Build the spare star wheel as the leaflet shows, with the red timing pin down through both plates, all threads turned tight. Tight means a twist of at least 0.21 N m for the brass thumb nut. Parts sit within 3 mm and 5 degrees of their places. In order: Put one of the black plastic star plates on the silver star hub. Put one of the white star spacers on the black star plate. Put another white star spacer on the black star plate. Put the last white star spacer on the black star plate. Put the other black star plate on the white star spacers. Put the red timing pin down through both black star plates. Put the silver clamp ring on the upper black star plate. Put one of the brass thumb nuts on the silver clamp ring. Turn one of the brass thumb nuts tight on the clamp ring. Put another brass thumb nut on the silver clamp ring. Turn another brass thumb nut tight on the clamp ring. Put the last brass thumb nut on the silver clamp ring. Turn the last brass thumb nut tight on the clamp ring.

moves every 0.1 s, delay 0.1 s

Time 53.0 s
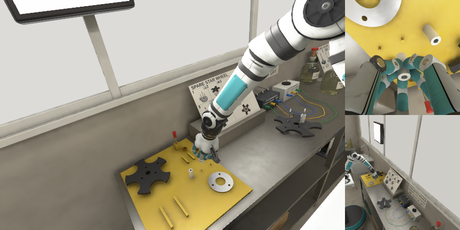C529 R516640400480595525430468564014t500486647i515495646m510513647r491512647l486496647e570504332

R547484521500511500500
R548484522500512499500
R547485522500511499500
R548486522500511500500
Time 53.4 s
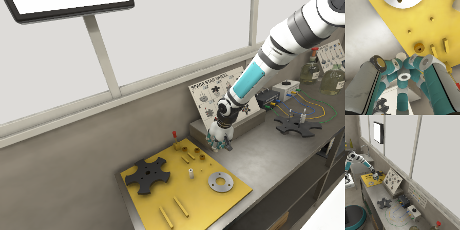C529 R538633410484595528443468576014t500486647i515495646m510513647r491512647l486496647e581500331

R549486523500512500500
R549486522500512500500
R548486523501511499500
R548488522501511499500i485503491l515506491
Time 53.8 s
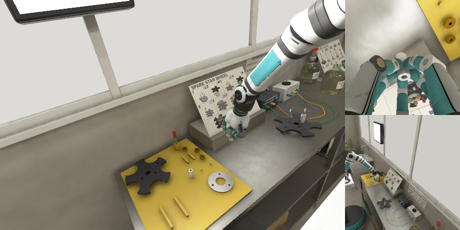C529 R556628419488595530456468584014t500486647i515495646m510513647r491512647l486496647e587499330

R548488523501512500500
R548489522500512500500
R549489522500511499500
R549490522500511499500
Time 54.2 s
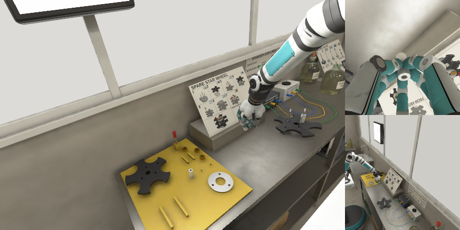C529 R577624429493594532470467590014t500486647i515495646m510513647r491512647l486496647e593499332

R548490523501511500500
R548491523501510500500
R549491523500510500500
R549492522500510500500
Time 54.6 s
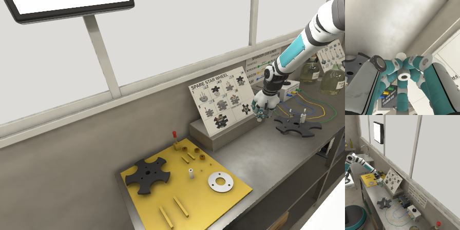C529 R598620440498594533485467593014t500486647i515495646m510513647r491512647l486496647e599501336

R549493522500509500500
R549493522499509499500
R549494523498509499500
R548494523498509500500
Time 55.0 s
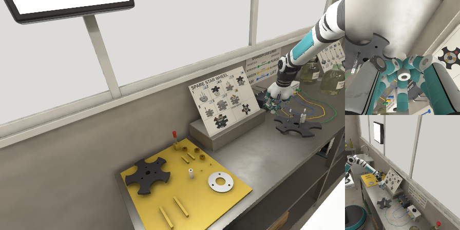C529 R619617450503595531498469595014t500486647i515495646m510513647r491512647l486496647e605505342

R548495522498508500500
R548496522498508500500
R545499520497507500500
R538503517497506500500i485504492m488488491
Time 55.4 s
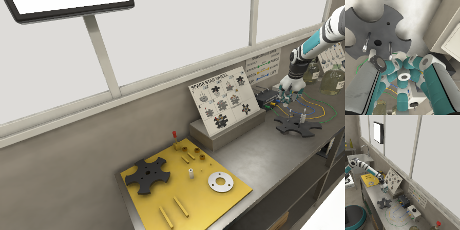C529 R643616461506596526511474596014t500486647i515495646m510513647r491512647l486496647e615515355

R526507512499504500500
R513509506500502500500
R504507501
R501503499
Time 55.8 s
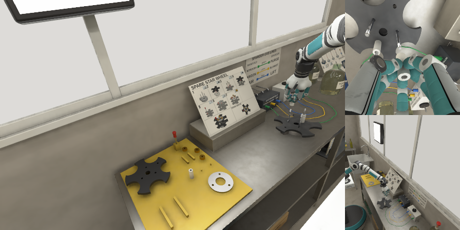C529 R650620465506597524515475596014t500486647i515495646m509513647r491512647l486496647e618521359

hold
hold
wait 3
R498498498
hold
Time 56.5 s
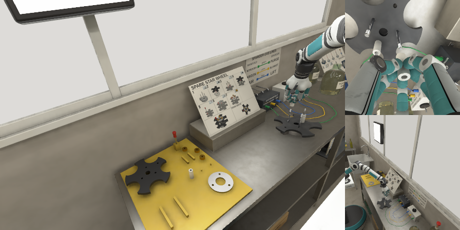C529 R650620465507597524515475596014t500486647i515495646m509513647r491512647l486496647e618521359

R498498498
hold
hold
hold
R500501498
